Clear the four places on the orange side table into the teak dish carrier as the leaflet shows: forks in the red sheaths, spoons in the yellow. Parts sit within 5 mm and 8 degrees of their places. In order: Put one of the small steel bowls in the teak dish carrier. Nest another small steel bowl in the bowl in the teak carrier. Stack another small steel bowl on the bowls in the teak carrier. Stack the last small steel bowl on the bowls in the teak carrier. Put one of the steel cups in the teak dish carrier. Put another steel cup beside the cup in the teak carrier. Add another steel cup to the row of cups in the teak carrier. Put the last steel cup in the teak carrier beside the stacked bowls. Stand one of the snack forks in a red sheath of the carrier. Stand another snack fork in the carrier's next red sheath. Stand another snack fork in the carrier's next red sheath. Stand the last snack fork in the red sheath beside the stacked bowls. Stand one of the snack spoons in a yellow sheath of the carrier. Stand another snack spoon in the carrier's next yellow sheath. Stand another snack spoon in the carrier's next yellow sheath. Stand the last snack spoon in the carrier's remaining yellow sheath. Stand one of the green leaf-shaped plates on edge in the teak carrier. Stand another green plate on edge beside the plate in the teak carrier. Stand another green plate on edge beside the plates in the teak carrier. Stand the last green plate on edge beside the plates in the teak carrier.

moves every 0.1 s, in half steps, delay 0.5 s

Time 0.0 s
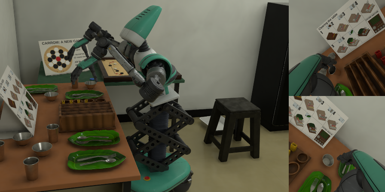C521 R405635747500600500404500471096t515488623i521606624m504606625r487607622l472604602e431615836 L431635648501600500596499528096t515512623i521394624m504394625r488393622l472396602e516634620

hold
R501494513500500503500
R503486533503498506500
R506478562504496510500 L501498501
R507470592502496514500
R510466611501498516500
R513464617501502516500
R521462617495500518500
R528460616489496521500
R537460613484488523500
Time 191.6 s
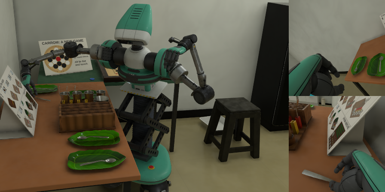C521 R333695740548587493486500401011t515528625i515564626m506544574r490540566l479539559e378635812 L536616660471588463554547570008t515470625i515437626m507456574r490460566l479461559e594663689

R500508503
R501510501
R500510500
R500510500
R500510500
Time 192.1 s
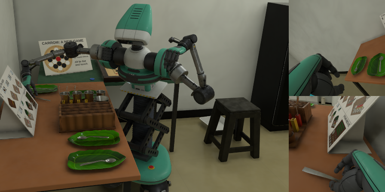C521 R333697741548588493486500401011t515528625i515564626m506544574r490540566l479539559e378635813 L536616660471588463554547570008t515470625i515437626m507456574r490460566l479461559e594663689

R500510500
R500510500
R500498500
hold
R500500500
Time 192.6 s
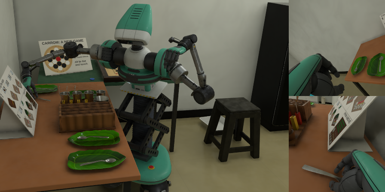C521 R333699742548588494486500401011t515528625i515564626m506544574r490540566l479539559e378635812 L536616660471588463554547570008t515470625i515437626m507456574r490460566l479461559e594663689

hold
hold
hold
Rt500504500i501495500
Rt500506500i501493500
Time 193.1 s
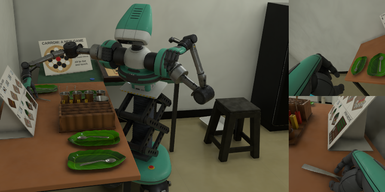C521 R333700742548588494486501401011t515528625i515564626m506544574r490540566l479539559e378635812 L536616660471588463554547570008t515470625i515437626m507456574r490460566l479461559e594663689

Rt500506500i501493500
Rt500506500i501493500
Rt500505500i501493500
Rt500506500i501494499
Rt500504499
Rt500505498i501494498m501500498r500500498l500500498
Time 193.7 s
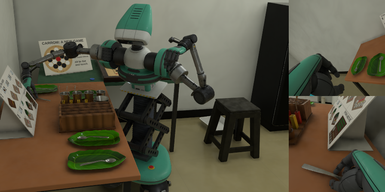C521 R333700742548588494486500401005t515532625i516559626m506544574r490540566l479539559e378635812 L536616660471588463554547570008t515470625i515437626m507456574r490460566l479461559e594663689

Ri500496498m501500497r500500497
Rm500500497l500500497
Rt500507498m500500497r500500498l500501498
hold
Rm500500498r499501498l500501499
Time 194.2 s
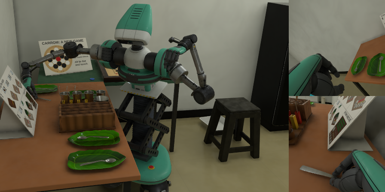C521 R333700742548588493486500401000t516535626i517553626m506544574r490540566l479539559e378635812 L536616660471588463554547570008t515470625i515437626m507456574r490460566l479461559e594663689

R500498500
R500488500
R500478500
R501482501
hold
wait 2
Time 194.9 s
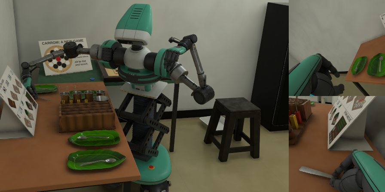C521 R333700742548588494486501401000t515533625i516552626m506544569r490541561l478540555e378635812 L536616660471588463554547570008t515470625i515437626m507456574r490460566l479461559e594663689

R506480497
R516456491501498501500
R538434479501494507500
R559420467502490514500
R575416457503486521500
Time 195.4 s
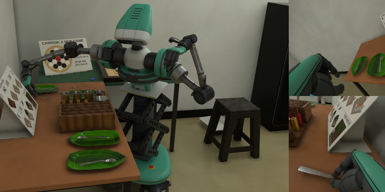C521 R333697742548588493486500401000t515533625i516552626m506544569r490541561l478540555e378635813 L536616660471588463554547570008t515470625i515437626m507456574r490460566l479461559e594663689

R584418452502482526500
R590424449500480530500
R593430447499480534500
R594436445497480535500
R598440444496478537500t502508498
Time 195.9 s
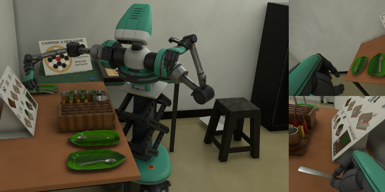C521 R342682736541591497491501400000t515533625i516552626m506544569r490541561l478540555e382636821 L536616660471588463554547570008t515470625i515437626m507456574r490460566l479461559e594663689

R600444443493480539500
R600448443491482541500
R603454443490484542500
R605458440489488543500
R608466440484492545500e478464433
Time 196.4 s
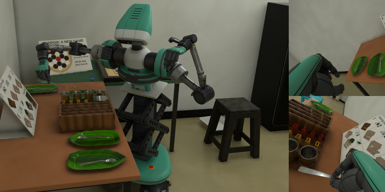C521 R364665723514599501508500400000t515533625i517552626m506544569r490541561l478540555e383635823 L536616660471588463554547570008t515470625i515437626m507456574r490460566l479461559e594663689

R608474440484494548500e479448419 Le499502501
R610484442483498552500e484432392
R608498440481502553500
R601516444483504552500
R588530454484506548500
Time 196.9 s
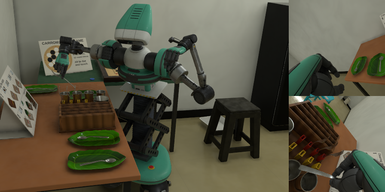C521 R390651708475596492524498403000t516533625i517552626m506544569r490541561l478540555e378630813 L536616660471588463554547570008t515470625i515437626m507456574r490460566l479461559e594663689

R562538470486504535500
R533538486489502524500e533486418
R510524496495502513500
hold
R500502500
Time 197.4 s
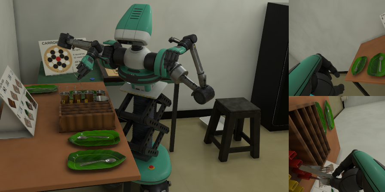C521 R417648692434572478527496404000t516533625i517552626m506544569r490541561l478540555e377613780 L536616660471588463554547570008t515470625i515437626m507456574r490460566l479461559e594663689

R500500500
R500500500
R503504500501498501500
R506510500
R504508502501498501500
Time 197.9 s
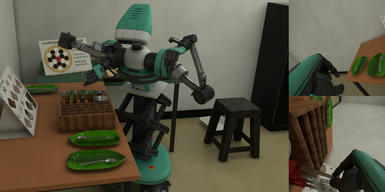C521 R426655687421555475525493404000t516533625i517552626m506544569r490541561l478540555e383608759 L536616660471588463554547570008t515470625i515437626m507456574r490460566l479461559e594663689

hold
hold
hold
R503500497 B500500498
R506500492500498500500 B499501494
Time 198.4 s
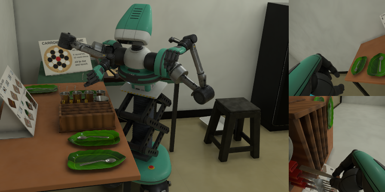C521 R426656687420555475526494404000t516533625i517552626m506544569r490541561l478540555e383609758 L536616660471588463554547570008t515470625i515437626m507456574r490460566l479461559e594663689

R509498486500496500500 B498502491
R513498485500494500500 B498502487
R516498482500492500500 B498502484
R515500478500492500500 B497502482
R516500477500492500500 B497503480
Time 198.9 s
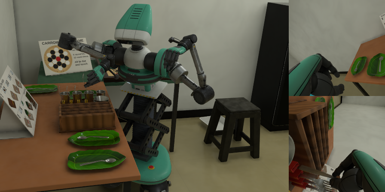C521 R426657687420555475527495404000t516533625i517552626m506544569r490541561l478540555e383609758 L535616660471588463554547570008t515470625i515437626m507456574r490460566l479461559e594663689

R519498477499492499500 B497503479
R521498475499492499500 B497503479
R519500477500490500500 B497503479
R518500478500492500500e509496483 B497503480
R516500479500494500500t500508498e508494485 B497503483
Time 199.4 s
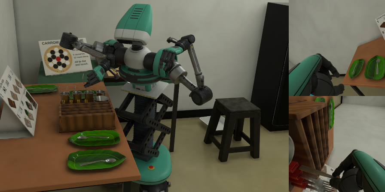C521 R427657687420555475527495404000t516533625i517552626m506544569r490541561l478540555e385609762 L530616659469588465558547566008t515470625i515437626m507456574r490460566l479461559e591663685

R512498483500494500500e507494490 B498502486
R510500488500494500500 B498501488
R506500492 B499501492
hold
hold
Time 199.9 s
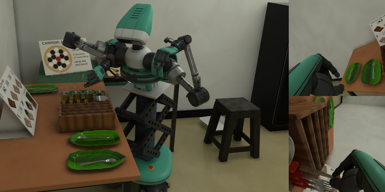C521 R427656687420555475526495404000t516533625i517552626m506544569r490541561l478540555e389609767 L523616658466588467563547562008t515470625i515437626m507456574r490460566l479461559e585663680

hold
hold
R500502503
R501506504
R503508503
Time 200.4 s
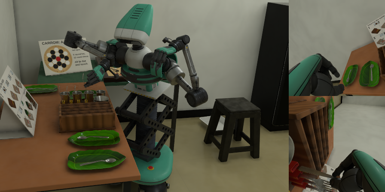C521 R427656687420555475527495404000t515533625i517552626m506544569r490541561l478540555e390608770 L520616658465588468565547560008t515470625i515437626m507456574r490460566l479461559e582663677

R503508503500500503500
R503508503
R501508501
R500508500
R500508500
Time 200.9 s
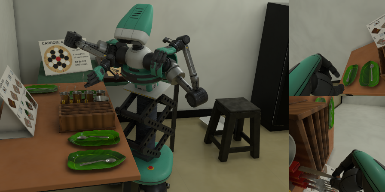C521 R427657688420555475527495404000t515533625i517552626m506544569r490541561l478540555e390608770 L520616658465588468565547560008t515470625i515437626m507456574r490460566l479461559e583663677

R501506501
hold
hold
hold
R500516500497500506500
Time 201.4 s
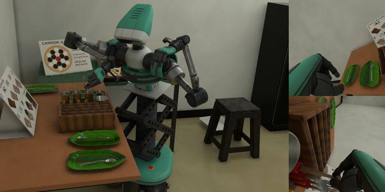C521 R427660688420554475527495404000t515533625i517552626m506544569r490541561l478540555e390609768 L520616658465588468565547560008t515470625i515437626m507456574r490460566l479461559e583663677

R503534500497500511500
R504542502497500511500
R503544500497500508500e508516473
R503542500e511514476
R504536502500500503500
R504524502
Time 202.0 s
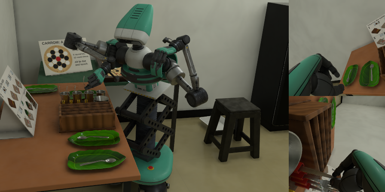C521 R427661688419553474527495404000t515533625i517552626m506544569r490541561l478540555e391610767 L520616658465588468565547560008t515470625i515437626m507456574r490460566l479461559e583663677

R504518502
R503506500
hold
R497500500
R492500500
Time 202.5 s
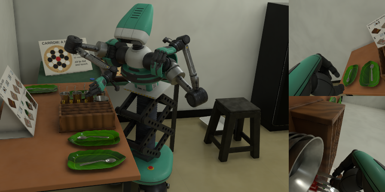C521 R428672688416547473527495404000t515533625i517552626m506544569r490541561l478540555e393614760 L520615658465588468565547560008t515470625i515437626m507456574r490460566l479461559e582663677

R490500498
R490502498
hold
R497500500
hold
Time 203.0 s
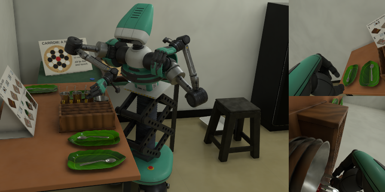C521 R428674688416547473528495404000t515534625i516552626m506544569r490541561l478540555e393616759 L520616658465588468565547560008t515470625i515437626m507456574r490460566l479461559e582663677

hold
Rt501504499i500499500
Rt499500500i500501500
Rt500499500
Rt500498500i500501500
Rt501498500i500503501
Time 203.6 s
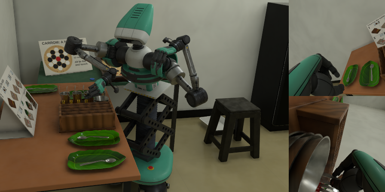C521 R427674688416547473528495404000t514534625i516552626m506544569r490541561l478540555e392616761 L520616658465588468565547560008t515470625i515437626m507456574r490460566l479461559e582663677

Rt501498500i499505501
Rt501494499i497518501m500500502r500500502l500500501
Rt500496499i498512500m500500504l500500502
Rt500499499i499507498m500500504r500499503
Rt500503500i500500499r500500502l500500502
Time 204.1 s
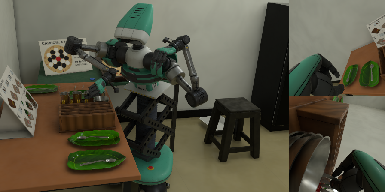C521 R427675688416547473528495404002t514530625i517551626m506544569r490541561l478540555e392616761 L520616658465588468565547560008t515470625i515437626m507456574r490460566l479461559e582663677

Rt500504500m500500502r500500502
Rr500500502
R507496502
R518490505l501499501
R528476510
